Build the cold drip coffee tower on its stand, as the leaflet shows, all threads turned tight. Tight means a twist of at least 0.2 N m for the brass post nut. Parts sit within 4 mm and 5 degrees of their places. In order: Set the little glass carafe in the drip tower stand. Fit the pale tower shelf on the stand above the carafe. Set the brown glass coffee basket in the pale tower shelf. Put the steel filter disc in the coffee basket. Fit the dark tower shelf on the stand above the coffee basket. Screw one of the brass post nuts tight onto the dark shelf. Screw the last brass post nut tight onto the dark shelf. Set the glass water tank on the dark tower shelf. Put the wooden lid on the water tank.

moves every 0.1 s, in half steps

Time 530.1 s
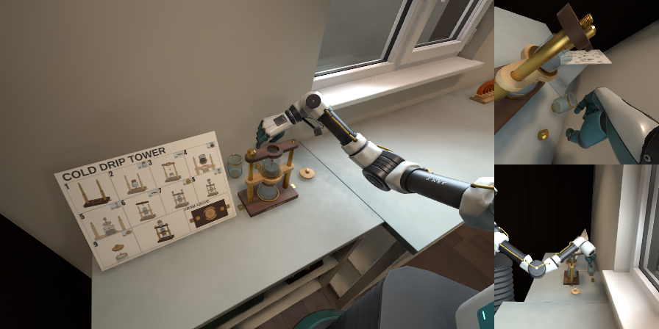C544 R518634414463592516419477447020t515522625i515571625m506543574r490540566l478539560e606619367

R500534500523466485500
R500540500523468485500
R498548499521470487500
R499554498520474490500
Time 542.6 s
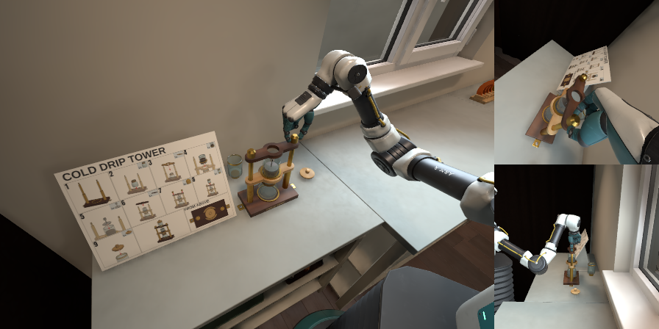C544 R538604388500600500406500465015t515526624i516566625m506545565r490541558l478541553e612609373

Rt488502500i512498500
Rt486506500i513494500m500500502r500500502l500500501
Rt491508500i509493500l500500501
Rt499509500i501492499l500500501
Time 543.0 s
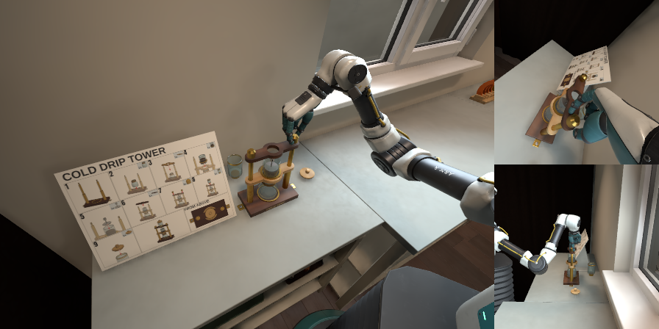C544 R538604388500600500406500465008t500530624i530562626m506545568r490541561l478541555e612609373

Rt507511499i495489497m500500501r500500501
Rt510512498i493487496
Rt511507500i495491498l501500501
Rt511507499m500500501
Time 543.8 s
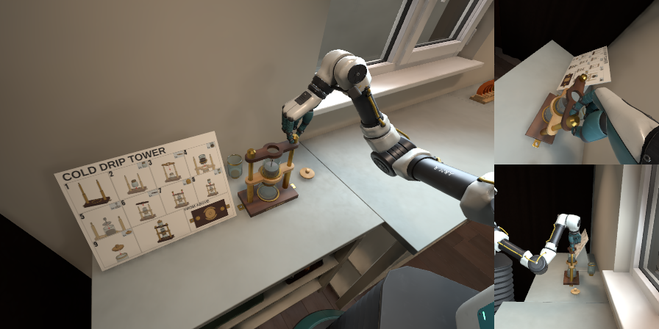C544 R538604388500600500407500465007t506531625i523561626m506545570r490541563l479541556e612609373

Rt511511496i495490496
Rt510513496i496489496
hold
Rt503499500i498501500
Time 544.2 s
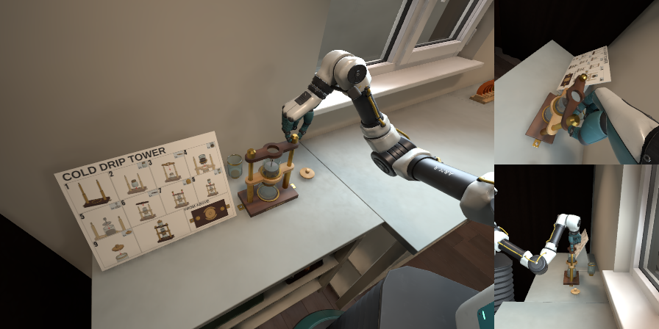C544 R538604388500600500406500465010t514529625i516563625m506545570r490541563l479541556e612609373

Rt501496500i499504500
Rt500496500i500505500
Rt496498500i504503500
Rt490501500i510499500
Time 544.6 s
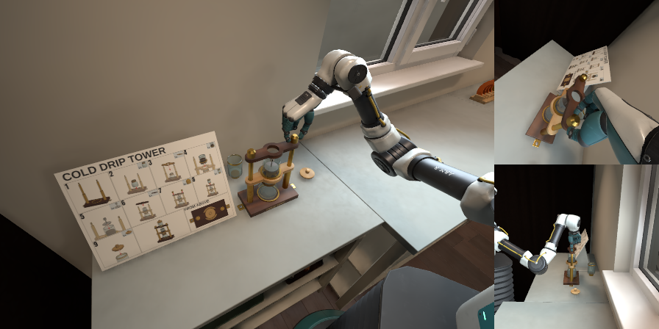C544 R539604388500600500406500465016t514525625i516568625m507545570r490541563l479541556e612609373

Rt486505500i513495500
Rt488507500i511493500
Rt496508499i504492499
Rt504511499i497490498
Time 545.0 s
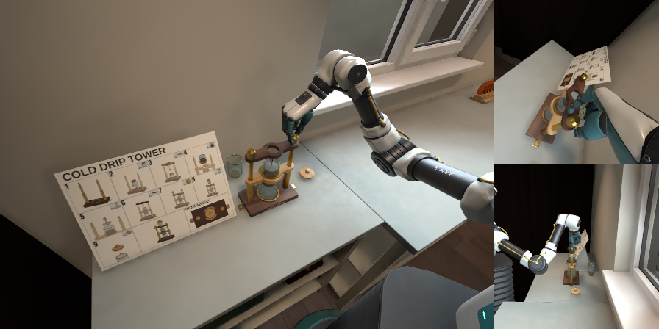C544 R538604388500600500406500465006t499532625i530561625m506545570r490541563l479541556e612609373

Rt510512499i494488497
Rt511508500i494491498
Rt511507499
Ri495491497
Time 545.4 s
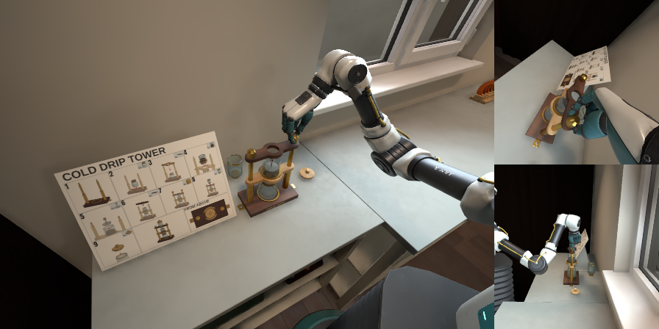C544 R538604388500600500406500465002t503534625i527558626m506545570r490541563l479541556e612609373

Rt511508498i495491496
Rt511509497i494491495
Rt511510497i494490496
Rt511511496i495490496
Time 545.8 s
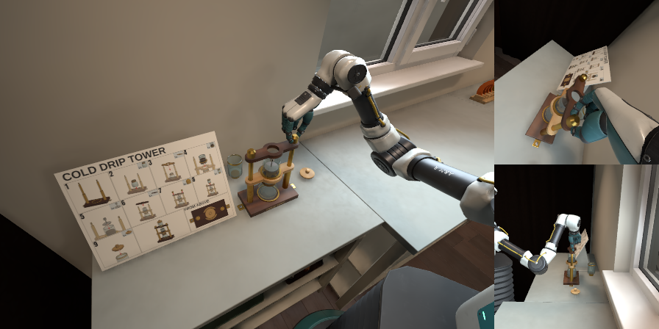C544 R538604388500600500407500465007t507531625i523561626m506545570r490541563l479541556e612609373

Rt510512496i496489496
Rt509513496
Rt503500500i497501500
Rt502497500i499503500
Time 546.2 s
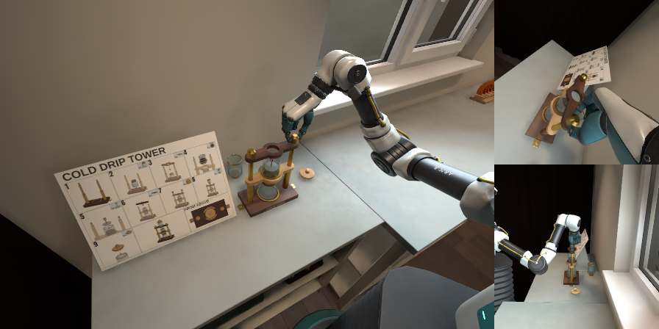C544 R538604388500600500406500465011t514529625i516564626m506545570r490541563l479541556e612609373

Rt501496500i499505500
Rt498497500i502503500
Rt492499500i507501500
Rt487504500i512496500
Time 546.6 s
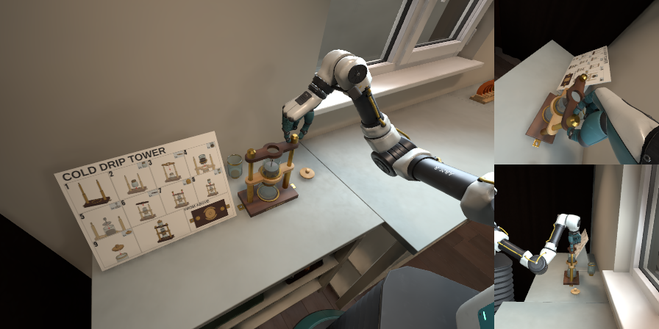C544 R539604388500600500406500465016t514525625i517568626m506545570r490541563l479541556e612609373

Rt487507500i513493500
Rt492508499i507493499
Rt501509499i500491498
Rt508512499i495489497
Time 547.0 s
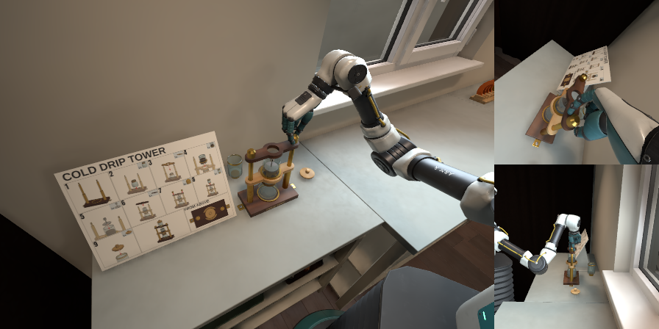C544 R538604388500600500406500465003t500534624i530559625m506545570r490541563l479541556e612609373

Rt510512499i494488497
Rt511507500i495491498
Rt511507499i494492497
Rt512507498
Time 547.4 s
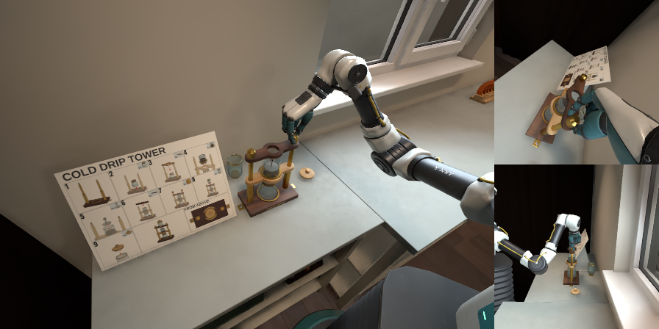C544 R538604388500600500406500465003t503534625i527558626m506545570r490541563l479541556e612609373

Ri494491496
Rt512510497i494491496
Rt511511497i494490496
Rt511512496i495489496
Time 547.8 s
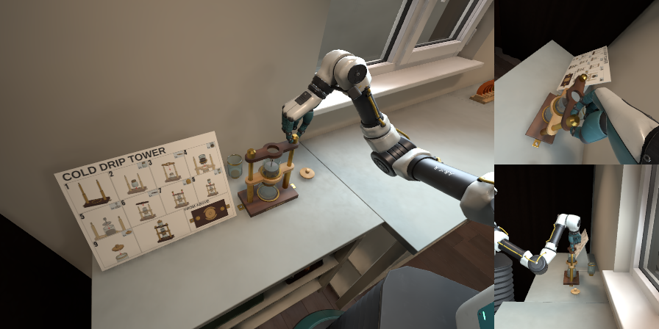C544 R538604388500600500406500465008t509530625i521562626m506545570r490541563l479541556e612609373

Ri496488496
Rt508513496i498488496
Rt502499500i498502500
Rt501496500i500505500
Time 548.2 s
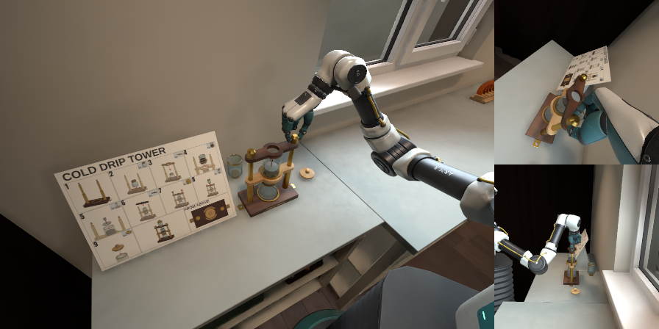C544 R538604388500600500406500465011t515528625i515564626m507545570r490541563l479541556e612609373

Rt499496500
Rt494498500i505502500
Rt489502500i511498500
Rt486506500i513495500
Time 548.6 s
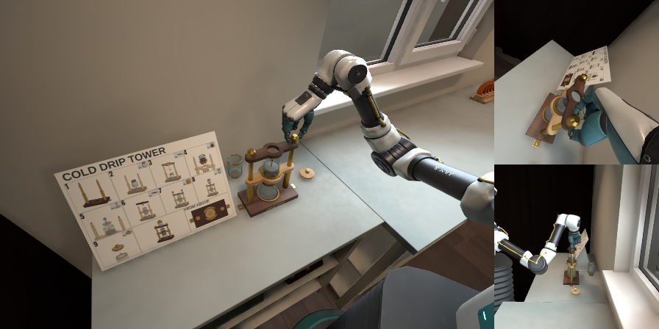C544 R539604388500600500406500465015t509525625i521567626m506545570r490541563l479541556e612609373

Rt490508499i510493499
Rt498509499i503492499
Rt505511499i496490498
Rt509512499i493488497
